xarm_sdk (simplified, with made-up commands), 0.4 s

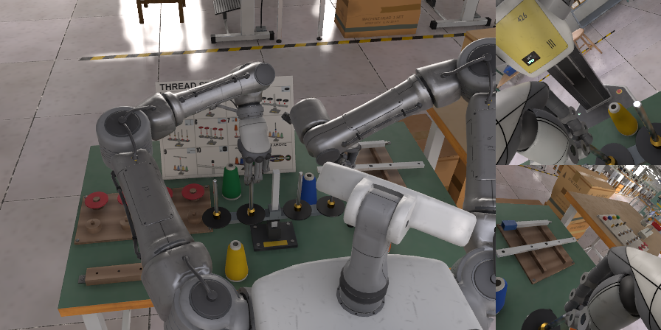R 552 -112 222, 0 0 -100, 44 -90 0, 0, tips 17 42 134, 24 52 134, 7 60 137, -11 47 60. L 558 98 223, 0 0 -100, 99 13 0, 0, tips 18 -48 133, 26 -57 136, 6 -53 134, -11 -47 61. Base. Camera -358 210 1028, 76 -9 -64, -12 -99 -1
right.set_servo_cartesian([552.5, -111.9, 222.2, -180.0, -0.2, 25.8])
right.set_gripper_position(0)
right.move_thumb(17.1, 41.9, 133.8)
right.move_index(24.4, 52.1, 133.7)
right.move_middle(6.5, 59.7, 136.6)
right.move_ring(-10.9, 47.0, 60.2)
left.set_servo_cartesian([558.1, 98.0, 223.2, 179.8, -0.2, 97.5])
left.set_gripper_position(0)
left.move_thumb(18.2, -47.6, 132.8)
left.move_index(26.5, -57.3, 136.0)
left.move_middle(6.4, -53.1, 133.8)
left.move_ring(-10.8, -46.6, 60.6)
base.move(0.0, 0.0, 0.0)

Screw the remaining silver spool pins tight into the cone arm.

right.set_servo_cartesian([552.6, -112.2, 222.4, -180.0, -0.1, 27.3])
right.set_gripper_position(1)
right.move_thumb(17.1, 40.6, 133.8)
right.move_index(24.5, 53.2, 133.7)
right.move_middle(6.7, 60.8, 136.7)
right.move_ring(-11.6, 47.1, 60.1)
left.set_servo_cartesian([557.8, 98.6, 223.5, 179.9, -0.2, 99.0])
left.set_gripper_position(160)
left.move_thumb(15.1, -32.0, 134.5)
left.move_index(27.2, -69.3, 135.8)
left.move_middle(7.1, -70.2, 135.4)
left.move_ring(-10.8, -45.9, 68.6)
base.move(0.1, 0.1, 0.0)
